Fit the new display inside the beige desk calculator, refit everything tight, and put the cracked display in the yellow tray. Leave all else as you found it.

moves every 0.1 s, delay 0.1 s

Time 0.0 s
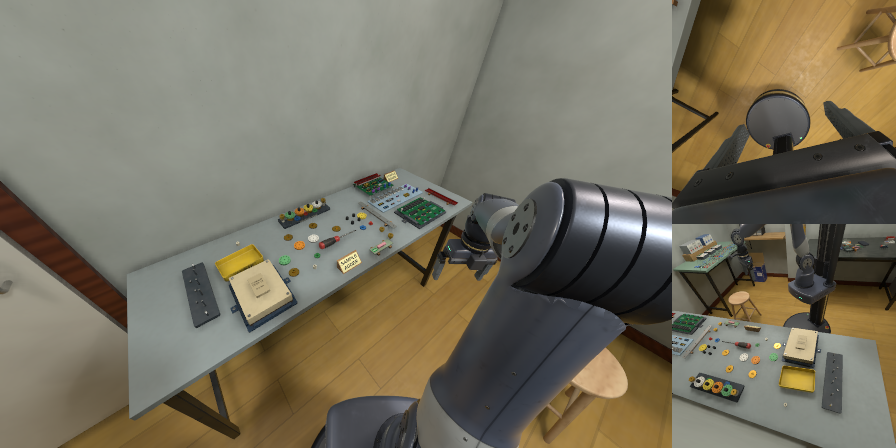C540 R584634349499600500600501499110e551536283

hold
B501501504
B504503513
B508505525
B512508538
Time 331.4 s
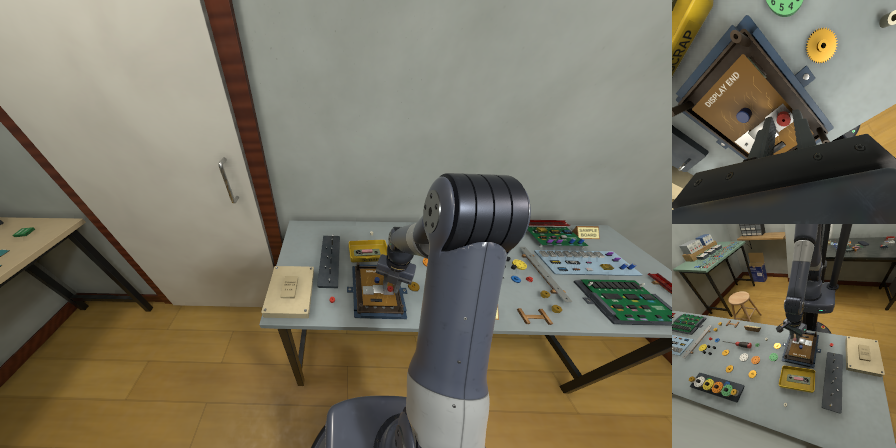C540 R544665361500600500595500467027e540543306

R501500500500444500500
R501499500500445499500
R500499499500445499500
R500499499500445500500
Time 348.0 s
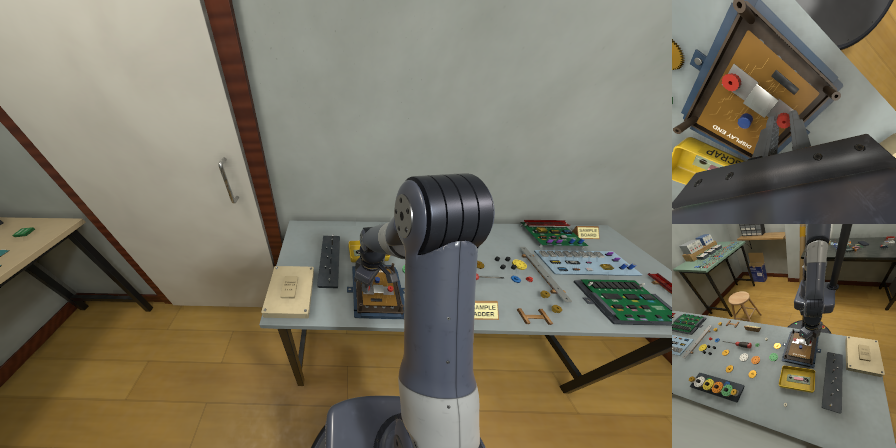C540 R524666362500600500433500426019e530544307

R500500499500531500500
R500500499500511500500
hold
hold
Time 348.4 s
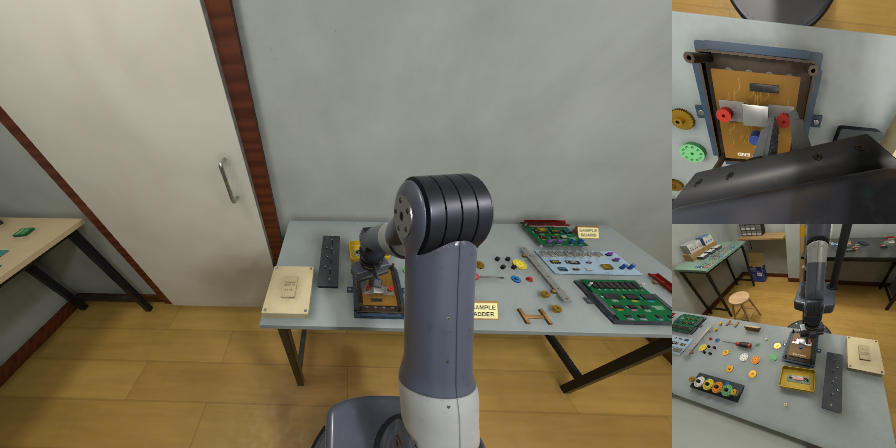C540 R524666362500600500406500466019e530544307

R500500500500500500510
R500500500500500500508
hold
R502500500
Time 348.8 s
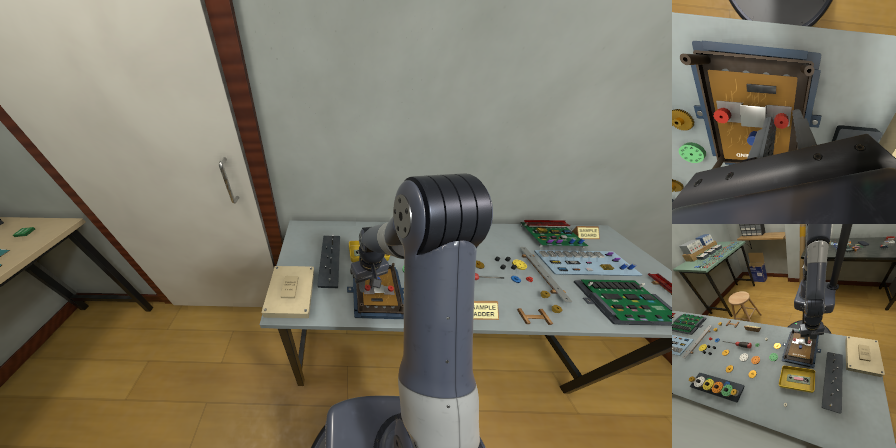C540 R524666362500600500406500466026e530544307

R502500499500496500500
R502499499500477500500
R502498500500456500500
R501498502501446500500
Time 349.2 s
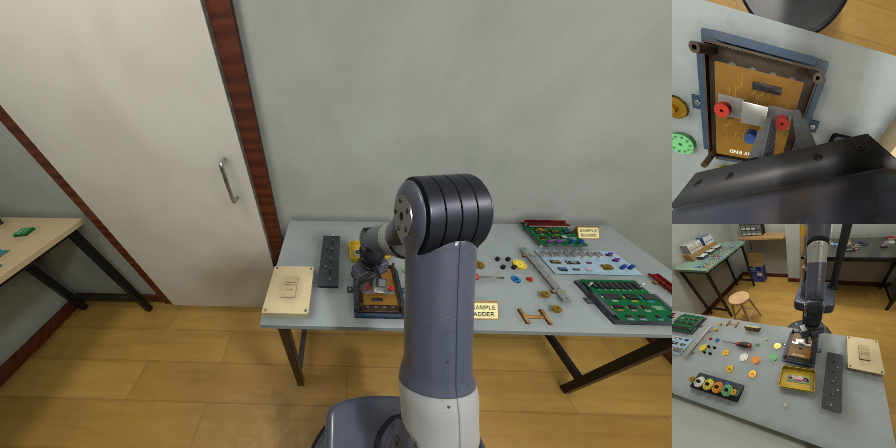C540 R524666361500600499416500445026e530544307

R500498504501444500500
R499498505501443500500
R500500500500443500500
R500499499500444500500
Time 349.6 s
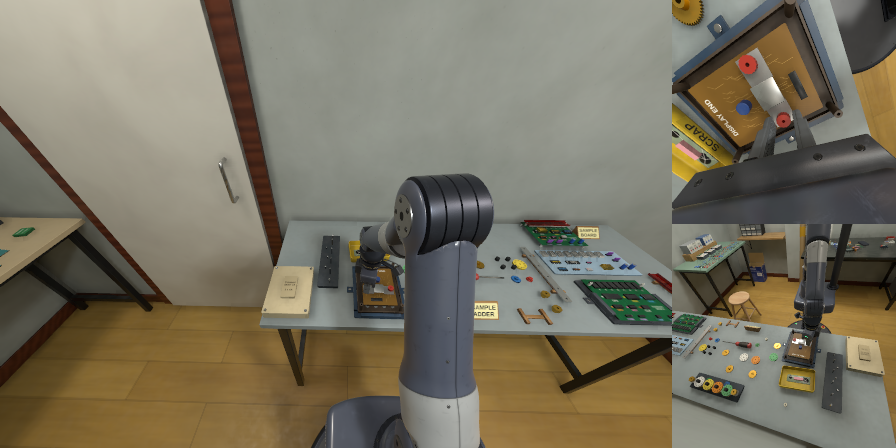C540 R524665362500600499485499401027e530544307

R500499499500445500500
R501499499500445500500
R501500499500445500500
R501500499500444500500
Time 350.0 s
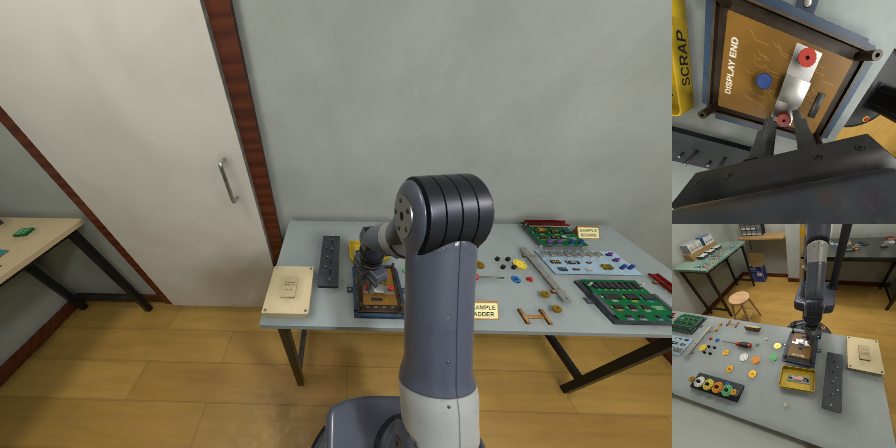C540 R524665362500600500564500423027e530543307

R500500499500445500500
R500499500500445500500
R500499500500445500500
R501499500500445500500
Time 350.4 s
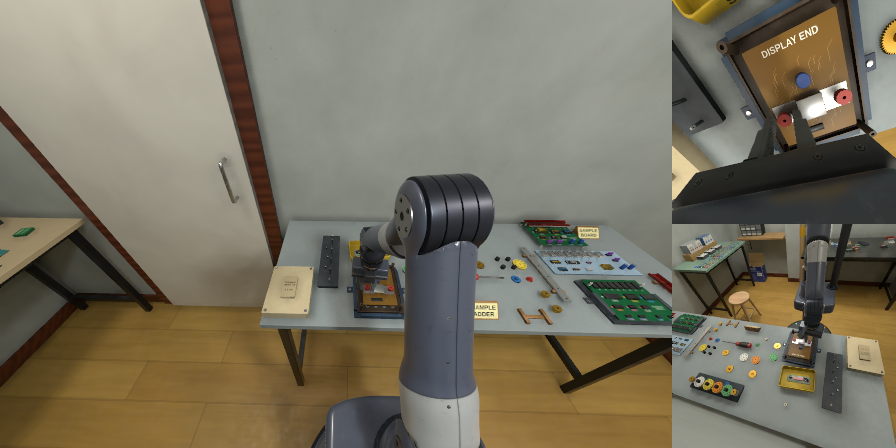C540 R524665362500600500600500496027e530543307

R501500499500445499500
R500500499500444499500
R500499499500444500500
R501499500500446500500
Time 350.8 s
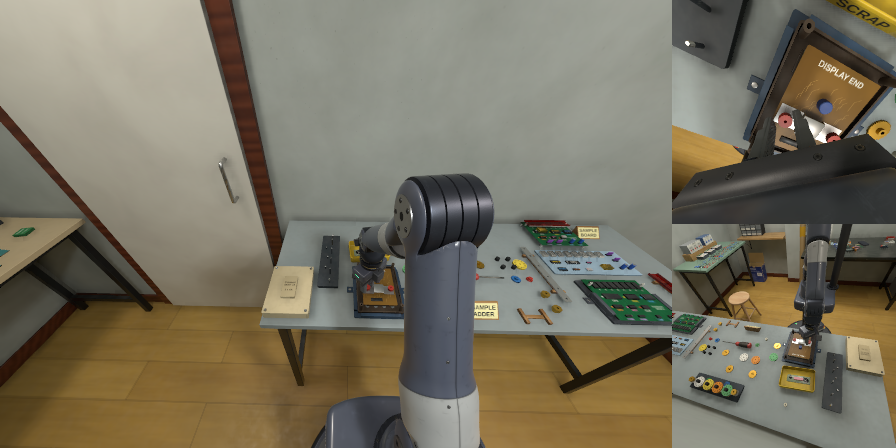C540 R524665362500600500569500572027e530543307

R501499499500445500500
R500500499500444500500
R500500499500445499500
R501500500500446499500
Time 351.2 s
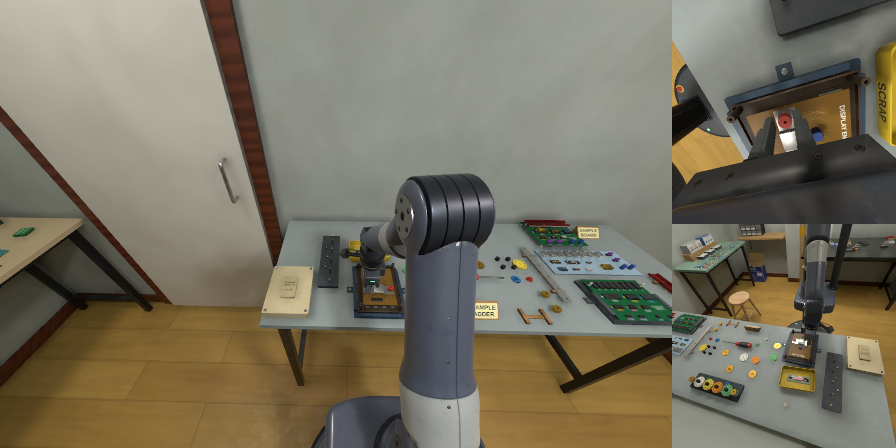C540 R524665362500600500493500600027e530543307

R501499500500445500500
R501499499500445500500
R500499499500448500487
R500500500500468500500
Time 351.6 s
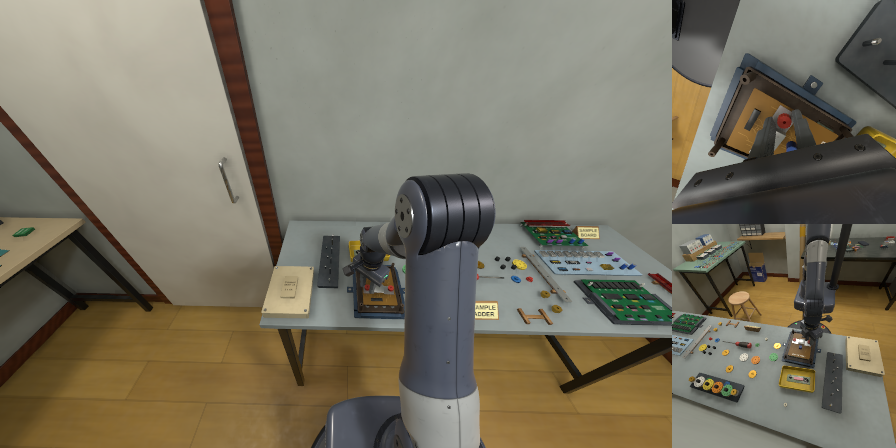C540 R524665362500600500422500562027e530543307

R500500500500489500500
hold
R500500500500504500500
R500500500500524500494
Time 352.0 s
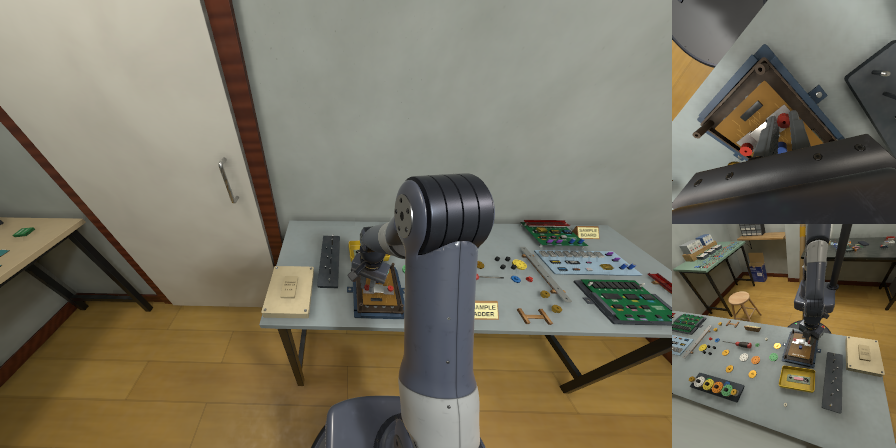C540 R524665362500600500412500547018e530543307

R500499500500544500500
R501499499500553500500
R501499499501556500500
R501499499501555500500
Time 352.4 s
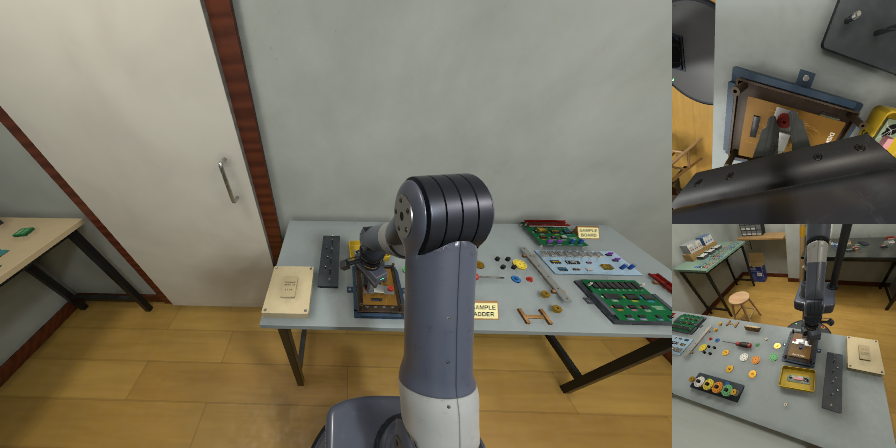C540 R524665362500600500458500591018e530543307

R500499500500555500500
R500499500500555501500
R501499499501555501500
R501499499501556500500
